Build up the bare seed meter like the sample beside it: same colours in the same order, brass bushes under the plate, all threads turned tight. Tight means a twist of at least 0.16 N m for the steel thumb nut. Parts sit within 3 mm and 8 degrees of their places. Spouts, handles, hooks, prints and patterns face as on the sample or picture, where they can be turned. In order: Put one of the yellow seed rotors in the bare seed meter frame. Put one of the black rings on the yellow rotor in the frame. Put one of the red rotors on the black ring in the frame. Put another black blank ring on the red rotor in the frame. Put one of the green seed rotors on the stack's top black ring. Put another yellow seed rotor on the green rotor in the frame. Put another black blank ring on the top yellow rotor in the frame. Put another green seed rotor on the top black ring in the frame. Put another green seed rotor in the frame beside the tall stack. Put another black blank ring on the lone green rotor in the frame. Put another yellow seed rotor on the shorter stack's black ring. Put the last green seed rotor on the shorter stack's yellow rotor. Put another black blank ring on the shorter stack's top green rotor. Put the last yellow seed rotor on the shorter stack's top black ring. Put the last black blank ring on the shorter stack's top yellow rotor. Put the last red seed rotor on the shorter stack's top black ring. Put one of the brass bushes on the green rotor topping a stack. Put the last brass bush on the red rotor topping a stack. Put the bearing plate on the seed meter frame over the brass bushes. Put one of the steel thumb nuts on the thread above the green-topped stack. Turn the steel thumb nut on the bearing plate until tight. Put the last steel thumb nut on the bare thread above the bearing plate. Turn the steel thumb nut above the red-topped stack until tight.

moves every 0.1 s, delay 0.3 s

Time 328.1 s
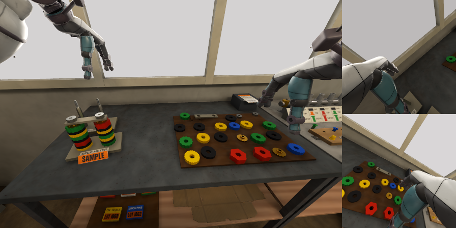C532 R577546330500600499510501600119t521486652i530630654m506630655e663538245 L430525378500600499490499401119t522514652i530370654m506370654e353533292

hold
L500499500
R500501500 L500498500
Re500498498 L500496500e503503504
L500493500e505502505
L500491500e505501505
Re501494495 L500490499e504498504
Re501494495 L500490499e504496503
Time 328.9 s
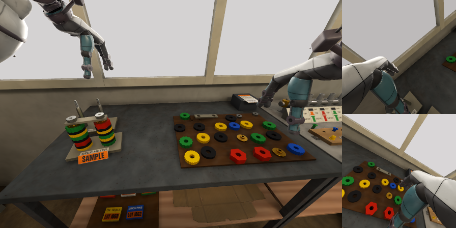C532 R577546330500600499510501600119t521486652i530630654m506630655e663538245 L430525378500600499490499401119t522514652i530370654m506370654e353533292

R500500501e501490494 L500486500e504492502
Re501489493 L500485500e504490502
Re501489493 L500484500e504490503
Re501488493 L500481500e504488503
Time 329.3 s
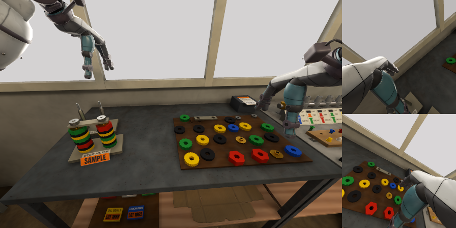C532 R577551331500600499510501600119t521486652i530630654m506630655e663540244 L430525379500600499490499401119t522514652i530370654m506370654e355538295

Re501489493 L500480500e505488503
Re501486492 L500478500e505485502
R500501500e501484491 L501478500e504483501
Re502483490 L500478500e504482501
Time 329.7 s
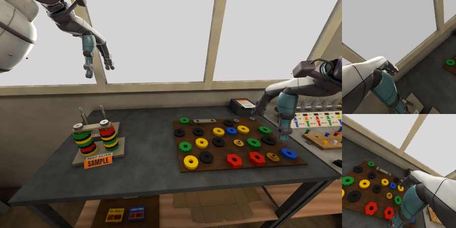C532 R577557332500600499510501600119t521486652i530630654m506630655e664542243 L430525380500600499489499401119t522514652i530370654m506370654e357540298

Re501483491 L500477500e504482501
Re501483492 L500476500e504482501
Re501484493 L500475500501500500500e505481502
Re500486494 L500476500e506483503
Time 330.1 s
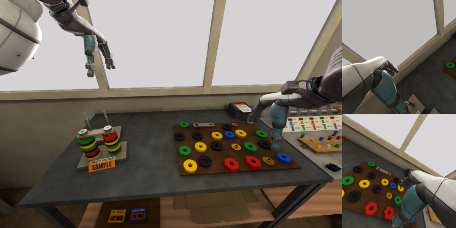C532 R578566335500600499510501600119t521486652i530630654m506630655e665545242 L431525383500600499489499401119t522514652i530370654m506370654e359542301

Re500485493 L500475500e506482502
Re500483493 L500474500e505479501
Re500482493 L500476500e504479500
Re500483493 L500477499e504480500
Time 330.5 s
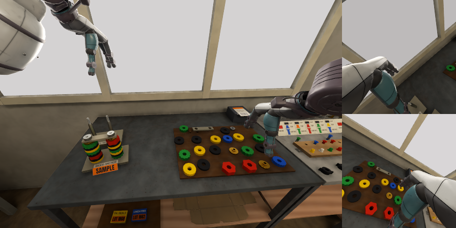C532 R578575337500600499510501600119t521486652i530630654m506630655e665547242 L431523385500600500489500401119t522514652i530370654m506370654e361543304

Re500482493 L500479499e504480499
Re499481494 L500478500e503479498
Re499482494 L500478500e504479498
R501500500e499481494 L500479500e503479497
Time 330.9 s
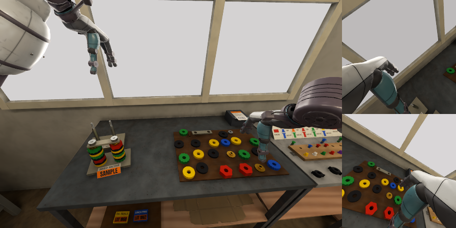C532 R578585339500600499510501600119t521486652i530630654m506630655e665550242 L431523387500600500489500401119t522514652i530370654m506370654e364545307

Re499482494 L500481500e503481497
Re498483495 L500482500e504483497
Re498483495 L500484500e504483495
R500499500e497480495 L500485500e502481493
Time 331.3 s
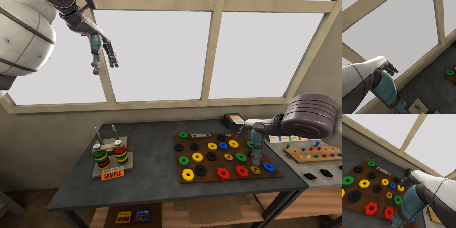C532 R579595343500600499510501600119t521486652i530630654m506630655e665553243 L432525391500600500490500401119t522514652i530370654m506370654e365547310

R500500500e497483496 L500488500e502485494
R499499500e498488497 L500490500e503489497
Re498492498 L500493501e504493499
L500494501e504495499
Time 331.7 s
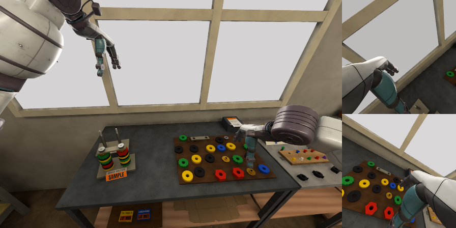C532 R579605348500600499510501600119t521486652i530630654m506630655e665556246 L432528396500600500489500401119t522514652i530370654m506370654e367550313

L500494501500500500500e505497500
R501498500 Le504499501
L501500500
L500501500
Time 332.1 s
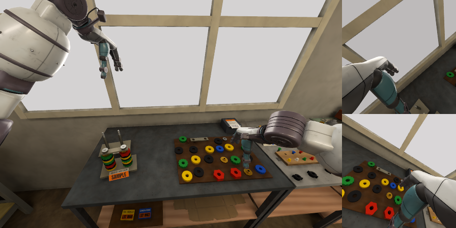C532 R579611352500600499510501600119t521486652i530630654m506630655e665558249 L432531400500600500490500401119t522514652i530370654m506370654e369553315

L500499500500500500500
hold
hold
hold
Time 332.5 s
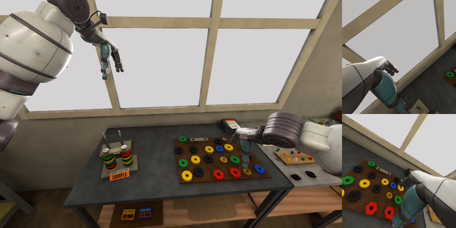C532 R580613353500600499510501600119t521486652i530630654m506630655e665558250 L433532401500600500490500401119t522514652i530370654m506370654e370554316

B498500505
B492500518
B483500536
B475500553
B470500563
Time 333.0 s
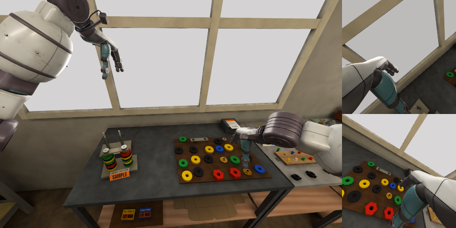C532 R580612353500600499510501600119t521486652i530630654m506630655e665558249 L433532401500600499490500401119t522514652i530370654m506370654e370554316

B468500566
B471500560
B477499548
B486499529
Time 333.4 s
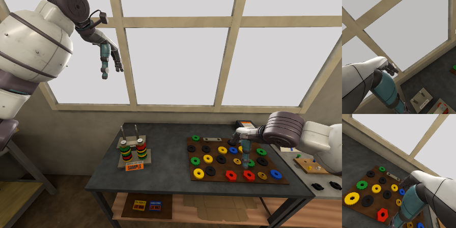C532 R580612353500600499510501600119t521486652i530630654m506630655e664558249 L433532401500600499490499401119t522514652i530370654m506370654e370554316

hold
hold
hold
hold
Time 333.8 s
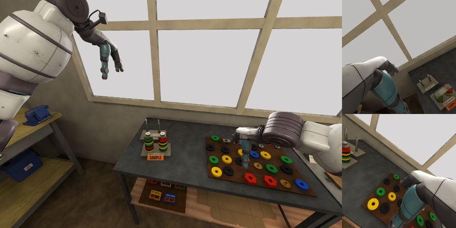C532 R580612353500600500510500600119t521486652i530630654m506630655e665558251 L433532401501600500490500401119t522514652i530370654m506370654e370554317

hold
hold
hold
hold
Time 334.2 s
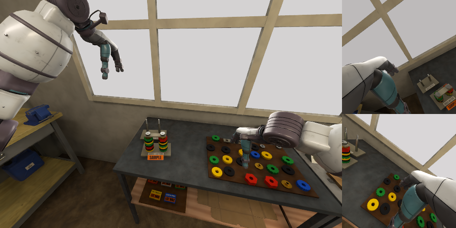C532 R580612352500600499510501599119t521486652i530630654m506630655e664558249 L433532401500600499489499401119t522514652i530370654m506370654e370554316

hold
hold
hold
Ri499500500m500495500
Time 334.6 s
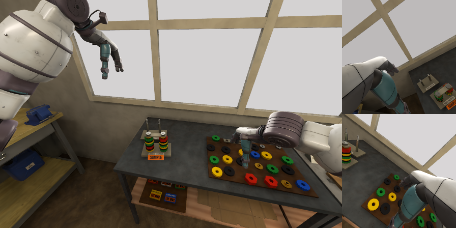C532 R580612353500600500510500600119t521486652i530630654m506630655e665558250 L433532401500600500490500401119t522514652i530370654m506370654e370554317

Ri497500500m500471496
Ri494500499m501438475
Ri493500499m502436452
Rm502457448
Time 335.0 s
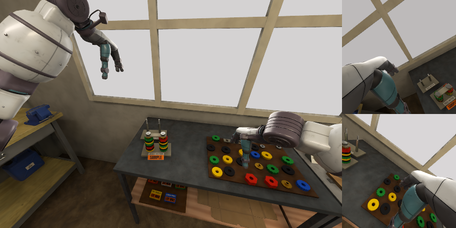C532 R580612353500600499510501600119t521486652i530630654m506629654e665558249 L433532401500600500490500401119t522514652i530370654m506370654e370554316

R500500500m502483467 L500500500
hold
Rm501498492
hold
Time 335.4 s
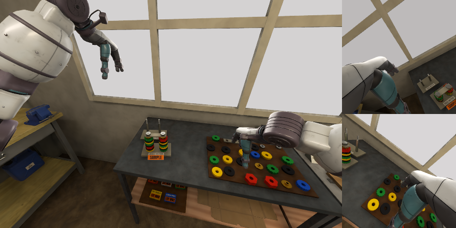C532 R580612353500600499510501600088t521486652i523629653m507560611e665558249 L433532401500600500490500401119t522514652i530370654m506370654e370554316

hold
hold
R501501502
R504502506499499501500
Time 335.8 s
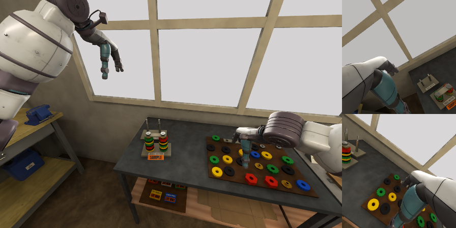C532 R580612353500600499510501600085t521486652i522629653m509555594e665558249 L433532401500600500490500401119t522514652i530370654m506370654e370554316

R507504510498498502500e499507500
R510505515497497503500e498511501
R513508519497496503500e498513502
R516508522497495504500e498514501
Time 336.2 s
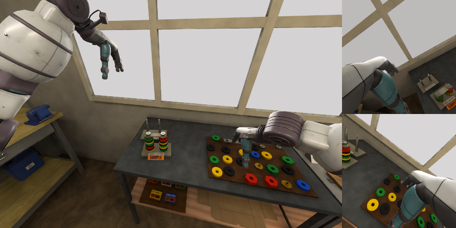C532 R581613354499600499509501600085t521486652i522629653m509554593e665558250 L433532401500600500490500401119t522514652i530370654m506370654e370554317

R519510524497495505500e497517501
R523509525498495507500e497518498
R527511525499496508500e497519497
R530512525501496508500e497520496
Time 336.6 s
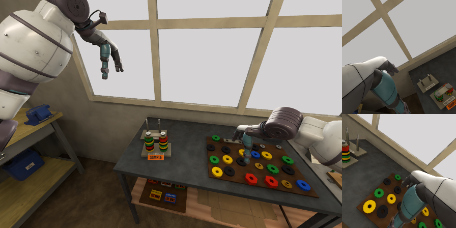C532 R585615360495600494504506600085t521486652i522629653m509554593e664563250 L433532401500600500490500401119t522514652i530370654m506370654e370554316

R532512524502497508500e497520496
R533513522502498507500e497519495
R534512519503499507500e497518494
R533512516504499506500e497516493
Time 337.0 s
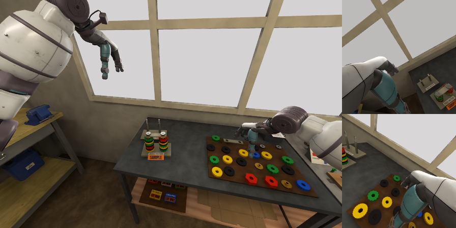C532 R596620372484598492496508600085t521486652i522629653m509554593e662571250 L433532401500600500490500401119t522514652i530370654m506370654e370554316

R531511512504500505500e498515493
R526510510503500504500e498512495
R521508507503500503500e499509496
R514505505502500502500e499505497
